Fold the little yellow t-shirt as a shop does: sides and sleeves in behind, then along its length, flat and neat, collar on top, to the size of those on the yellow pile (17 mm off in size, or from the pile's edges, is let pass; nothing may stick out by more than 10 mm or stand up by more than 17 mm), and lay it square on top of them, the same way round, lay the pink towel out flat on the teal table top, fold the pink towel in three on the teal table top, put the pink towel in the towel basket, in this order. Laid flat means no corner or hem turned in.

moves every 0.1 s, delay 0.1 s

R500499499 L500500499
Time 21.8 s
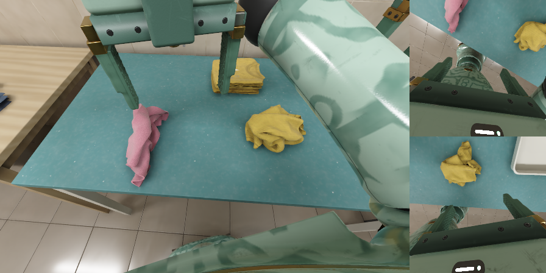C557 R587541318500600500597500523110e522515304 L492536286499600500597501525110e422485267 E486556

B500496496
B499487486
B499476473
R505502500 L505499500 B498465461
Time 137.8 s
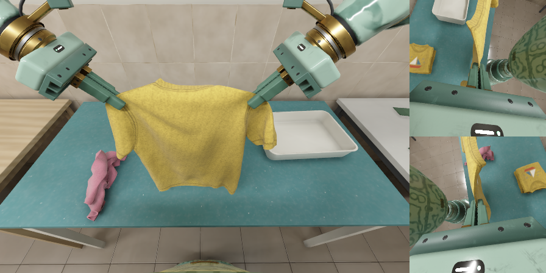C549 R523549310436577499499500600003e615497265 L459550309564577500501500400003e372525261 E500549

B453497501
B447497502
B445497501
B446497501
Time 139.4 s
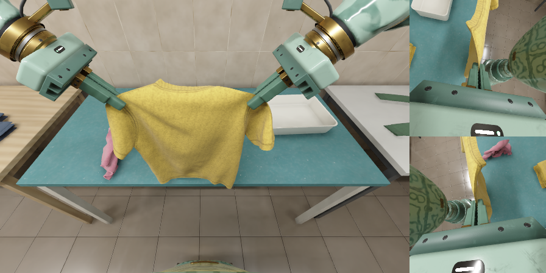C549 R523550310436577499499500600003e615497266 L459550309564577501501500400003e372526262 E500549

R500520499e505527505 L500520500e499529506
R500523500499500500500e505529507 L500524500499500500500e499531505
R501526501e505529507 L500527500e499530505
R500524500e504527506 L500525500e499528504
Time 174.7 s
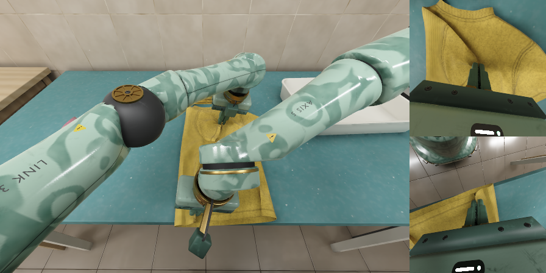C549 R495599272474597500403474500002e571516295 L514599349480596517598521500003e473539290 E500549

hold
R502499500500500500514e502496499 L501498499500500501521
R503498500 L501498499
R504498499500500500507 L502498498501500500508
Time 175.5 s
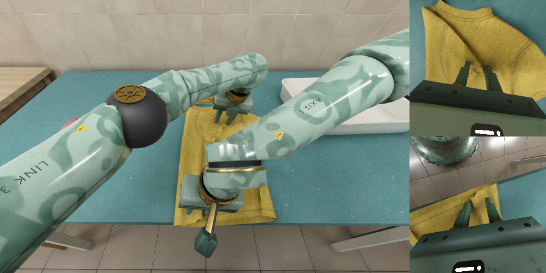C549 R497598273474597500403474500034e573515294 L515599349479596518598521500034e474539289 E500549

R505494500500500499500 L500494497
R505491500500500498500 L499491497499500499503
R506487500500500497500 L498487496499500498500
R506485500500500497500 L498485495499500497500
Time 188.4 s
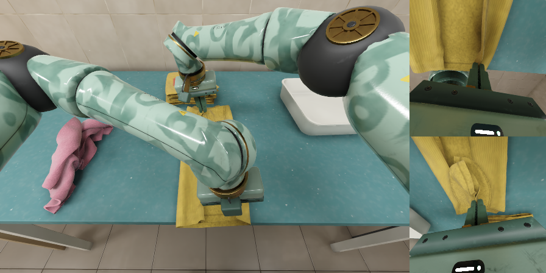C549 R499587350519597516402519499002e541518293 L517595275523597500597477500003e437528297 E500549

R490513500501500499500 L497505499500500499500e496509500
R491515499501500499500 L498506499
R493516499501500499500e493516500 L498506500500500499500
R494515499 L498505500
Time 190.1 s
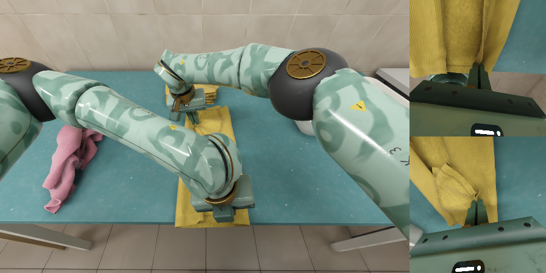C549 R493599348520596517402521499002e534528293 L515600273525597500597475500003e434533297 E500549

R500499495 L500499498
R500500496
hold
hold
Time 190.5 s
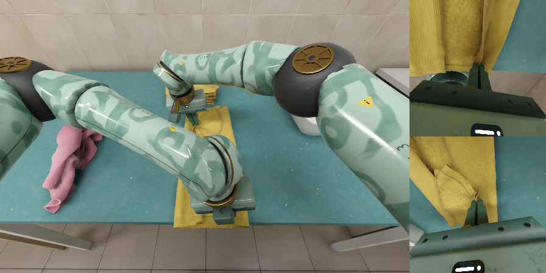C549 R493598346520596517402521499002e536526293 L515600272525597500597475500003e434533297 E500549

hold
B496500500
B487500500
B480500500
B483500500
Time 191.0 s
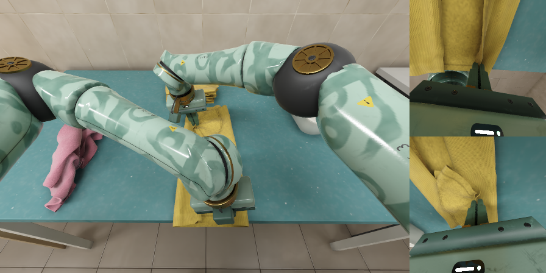C549 R493599346520597517402521499002e536526292 L515600272525597499597475500003e434533296 E500549

hold
hold
hold
hold
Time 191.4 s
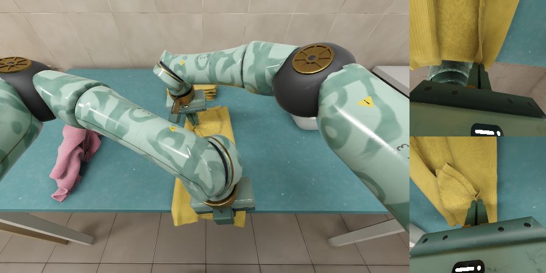C549 R493599346520596517402521499002e536526293 L515600272525597499597475500003e434533296 E500549

R500498498
hold
hold
hold
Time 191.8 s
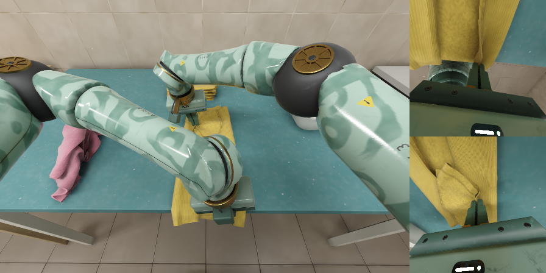C549 R493598346520596517402521499002e536526293 L515600272525597500597475500003e434533297 E500549

hold
hold
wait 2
R500499501 L500500500
R500499503 L500500501
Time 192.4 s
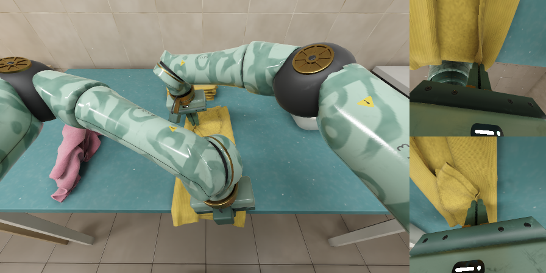C549 R493598346520596517402521499002e536526293 L515600272525597500597475500003e434533297 E500549

R500499505 L500499502
R500498505 L500499502
R501498504 L500499502
R501498503 L500499501
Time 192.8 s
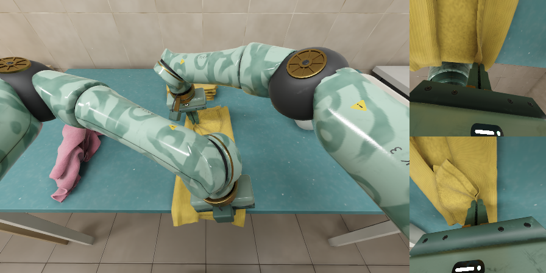C549 R493598348520596517402521499002e534528292 L515600273525597500597475500003e434533297 E500549

R500498501 L499498501
R499497500500500500515 L498498500500500500514
R498497499 L497498499
R497497499500500500523 L497498499500500500511
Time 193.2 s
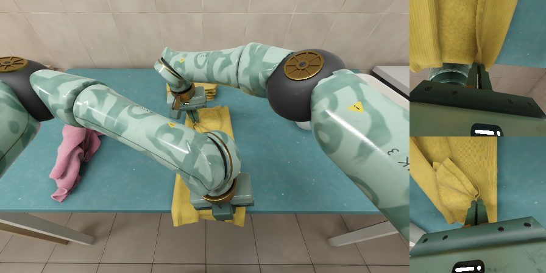C549 R493598349520596517402521499007e533528292 L515599274525597499597475500017e433533297 E500549

R497498499 L496498500
R497498498500500500506 L495498500500500500506
R498497498 L495497499
R498496499 L495496499
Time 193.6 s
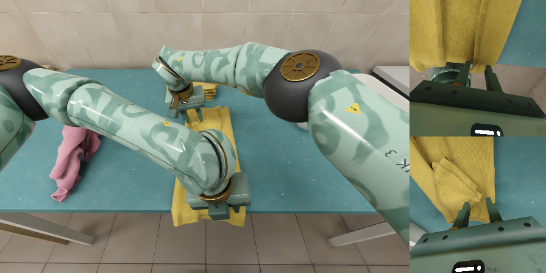C549 R492597349520596517402521499036e532528292 L513599274525597499597475500034e431532296 E500549

R500494499 L495495500
R501492498500501501500 L494493502501501501500
R502489497500502502500 L494489503501503502500
R503486497500503503500 L494486504501504503500
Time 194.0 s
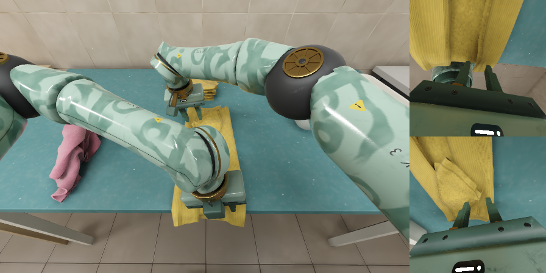C549 R491594349520597517402520500036e533526292 L511597274525597500597475500034e429530296 E500549

R505483497500504503500 L493483506501504503500
R505483497500504503500 L493482507501505503503
R506482497500505504500 L493481507501506504500
R506483496499505505500 L492483508502506505500
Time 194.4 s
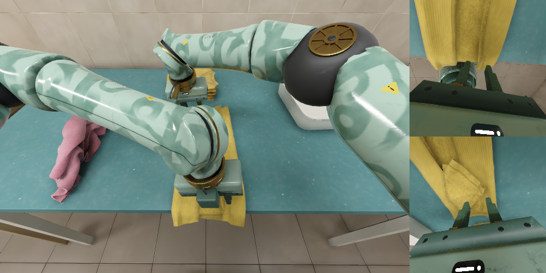C549 R493588348516597516401516505036e538521293 L508590277521598500597479493037e427524295 E500549

R507485497499505505500 L492484509502506505500
R507487497500505504500 L491486509501506504500
R509489497499507504500 L489488510501507502500
R513491496498508504500 L487490512502508501500
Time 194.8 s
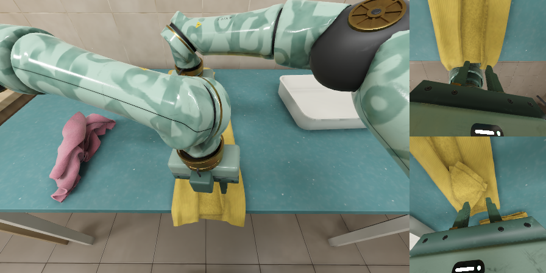C549 R496582346511598515401509513036e545516293 L504583281515599500598485484037e425518293 E500549

R517491497498509504500 L485491515502510501500
R521490497498511504500 L483491518502512500500
R524491496497512505500 L480491520502513500500
R527492496497513505500 L479491522502513501500
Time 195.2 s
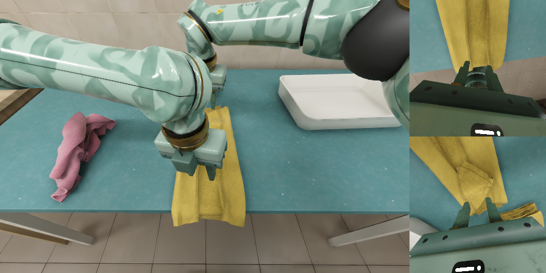C549 R503578345506599511404503526036e555513294 L498579287514599500594486469037e417519292 E500549

R530492497497514506500 L479491523502514501500e480510495
R532492497496514506500 L477491524503515500500
R532493496496514506500 L476492525503514500500
R533492496496515506500 L477492525502514501500
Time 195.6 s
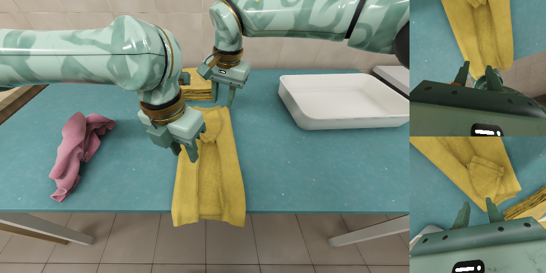C549 R515574344499600506411497545036e569511293 L488575297514599500585488449037e408522289 E500549

R533493496497515506500 L478493523502514501500
R533494497497514506500 L478493523503514501500
R530494497497513505500 L479494522503513501500
R528495497497511504500 L481494520502512500500
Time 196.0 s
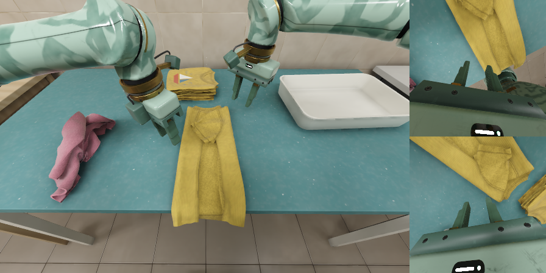C549 R529572342491600502423491564036e585511290 L478572308514599500573490432037e401525286 E500549

R525496497497510504500 L483495518502510500500
R522497498498509504500 L486496515502508500500
R517497498498507503500 L489497512501507501500
R512498498499505502500 L492498508501505501500
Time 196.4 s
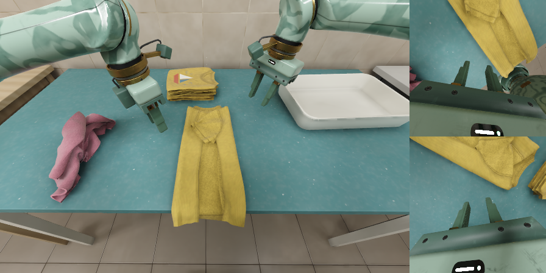C549 R540570342484599501435489575036e595512286 L471570316514599500561491421037e398527284 E500549

R506499499499503501500 L495499504
R502499499
L500500500500500500500
hold
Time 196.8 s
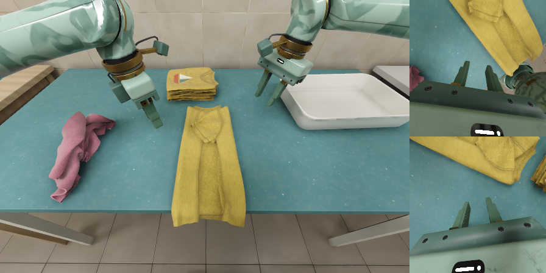C549 R543570341482598500439489578036e598512284 L468570318514599500557492418037e398527284 E500549

hold
L500499499
B502500500
B506499500
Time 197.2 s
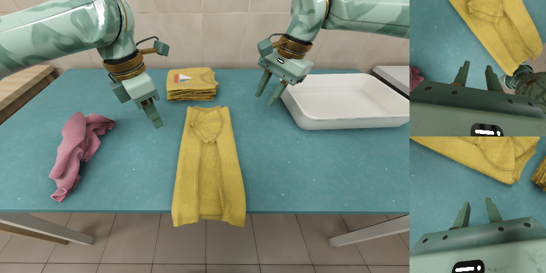C549 R544570341482598500439489578036e598512284 L469570318514599500557492418037e398527284 E500549

B509498500
B512497500
B514497500
B516496500
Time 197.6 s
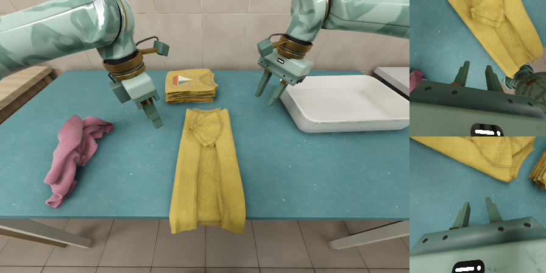C549 R544570341483598500439489578036e597512284 L469570318514599500557492418037e398527283 E500549

B517496499
B516497499
B514497500
B513497500
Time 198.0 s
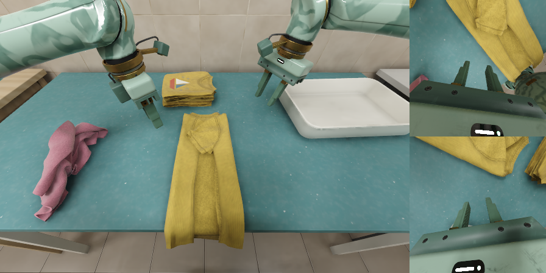C549 R543570341482598500439489578036e597512283 L469570318514599500557492418037e398527283 E500549

B510498500
B506499500
hold
hold
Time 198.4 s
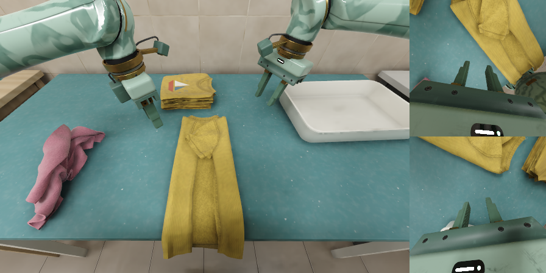C549 R544570341482598500439489578036e597512284 L469570318514599500557492418037e398527284 E500549

hold
hold
R497501501500502500503 L501501504500502500503
R494501501499504500504 L503502507501504500500
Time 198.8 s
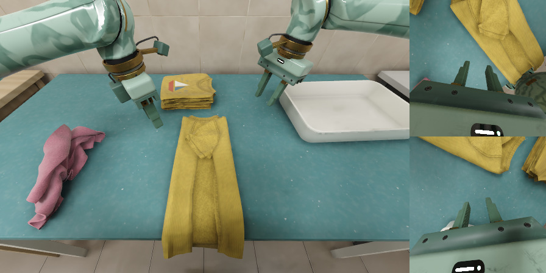C549 R543570341482598500439489579036e597512284 L469570319514599500557492418039e398527284 E500549

R491503502499506500500 L504503511501505500500
R490504503499507500500 L505503513501506499500
R489505504499507500500 L506504515502507499500
R488506504499508500500 L506506516502508500503
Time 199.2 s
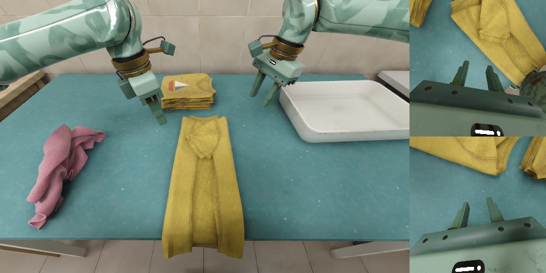C549 R540571343483598500447491584040e595513286 L471571324515599500550493414040e401529286 E500549

R486507504498509500503 L506507518502509500500
R486507505498509500504 L507507518502509499500
R485507505499510500500 L507508519502509499500
R486508505499510500500 L507508519502509499503
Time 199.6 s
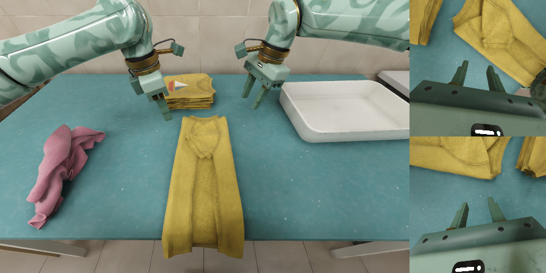C549 R534575345483599499458493591044e590515289 L473575332515599500538494408043e406533289 E500549

R486508505499510500500 L507509520502509499500
R486509505498510500503 L507509519502509499500
R486509505498510501500 L507509518502509500500
R487509505499509501500 L507509517502509500500
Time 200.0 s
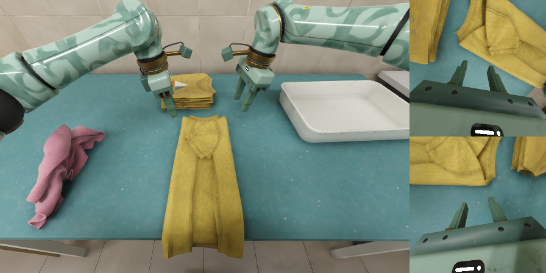C549 R528579347483599499473496596047e584517292 L476579340516599499524495403046e413537292 E500549

R489509505499508500500 L507509516502508499500
R489509505499508500500 L506509514502507499503
R490509504499507500500 L505509512502506500500
R492510504499506500500 L505509510502505500500
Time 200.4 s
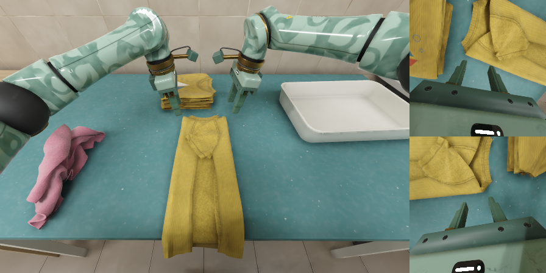C549 R523583350482598500485498599047e578521294 L479583347517599499513497401049e421541294 E500549

R494510504500505500500 L504510508502504500500
R495511503500505500500 L504511507502504500500
R495511503499504500500 L504512506501504499500
R495512504499504500500 L504512506501503500500
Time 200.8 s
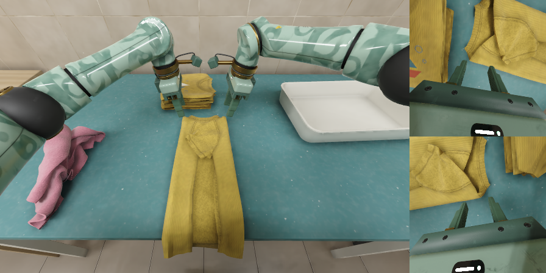C549 R520588351482598500493499600047e575524295 L481588351517599500506499400049e425543295 E500549

R496512504500504500500 L503512505501503500500
R497511503500504500500 L503511504501503500500
R498509502 L502509503
R498507501500501500500 L501506502501501500500
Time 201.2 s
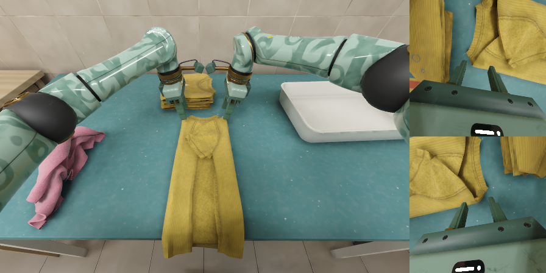C549 R518593353482598500498500600047e571527296 L482593353517598500501499400049e429546296 E500549

R499503500500501500500 L501503500
hold
hold
hold
R498499500499500499503 L501499501498500501500
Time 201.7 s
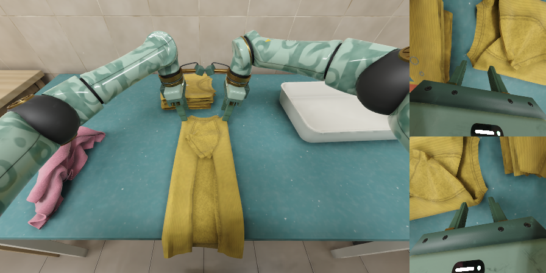C549 R518595354482598500500500600047e571529297 L482595353517598500500500400049e430547295 E500549

R496499500497500499505 L502500502497500501504
R495500501496500498500 L504501503496500502500
R495500501495499498500 L504501502495500502504
R496499500496499498500 L503501502496500502500
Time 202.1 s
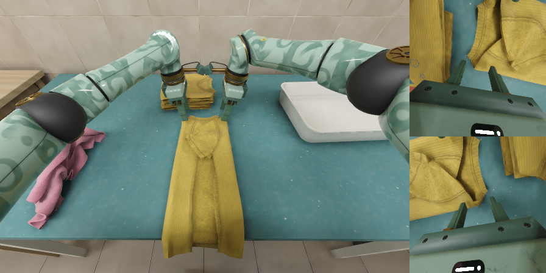C549 R517595354484599496500504600052e566529297 L483595354516599496501496400053e435546296 E500549

R497500499498500499500 L502501501498500501500
R499502500 L501502500
R500504500499500500500 L500504500
R501505500 L499506500
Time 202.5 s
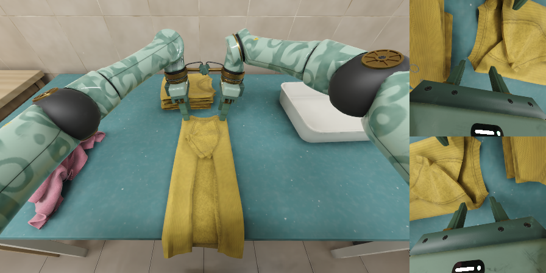C549 R515595354486599492499508600052e560531298 L484596355514599492501492400054e441545297 E500549

R501507499 L499506499
R502507499 L498505499
R502507499 L498505500
R502506500 L499505500
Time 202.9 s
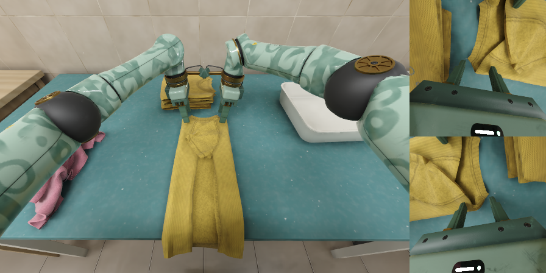C549 R516598354486599491499509600052e560533298 L484599355514599492501492400054e440546296 E500549

R502505500 L500504499
hold
hold
hold
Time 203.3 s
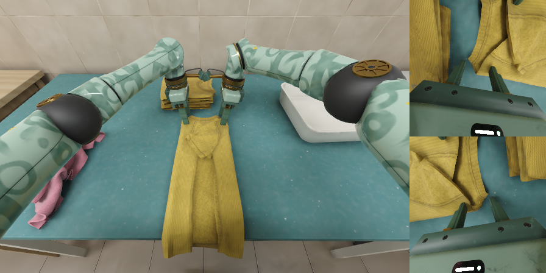C549 R517600354486599491499509600052e560534298 L483601355514599492501492400054e440547296 E500549

R500500499
R500501499 L500501499
R500502499 L500502499
R499503499 L500502499
R499502499 L500502500
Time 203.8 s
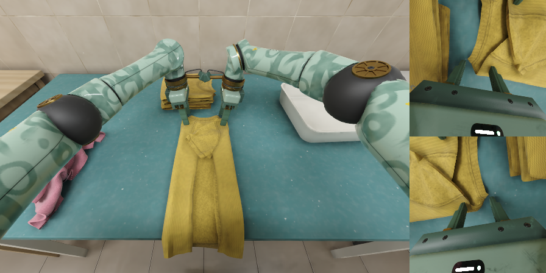C549 R517601354486599491499509600052e560534298 L483601355514599492501492400054e440548296 E500549

R499502499 L500502499
R500502499 L501502499
R500502499 L500502499
R500503499 L500502499
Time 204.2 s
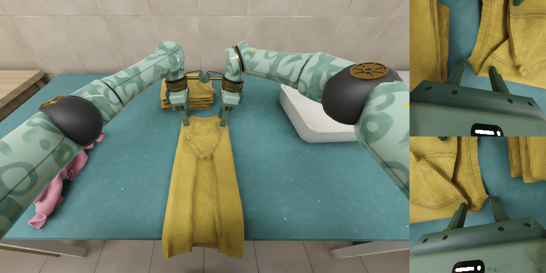C549 R516602354486599491499509600052e560535298 L484603355514599492501492400054e440548296 E500549

L500503500
R500502499500500500503
hold
hold
